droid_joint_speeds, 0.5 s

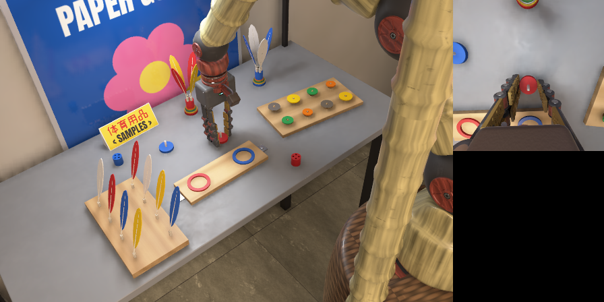R joints -18 36 30 79 0 35 1, 636 195 24, 1 0 -100, 29 -96 0, 35. Torso joints 285. Base. Camera -275 441 873, 69 -20 -70, -34 -94 -7

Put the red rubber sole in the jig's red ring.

[-0.11, -0.23, -0.01, 0.16, 0.00, 0.07, 0.11, 0.74, 0.000, 0.000, 0.000, 0.000]
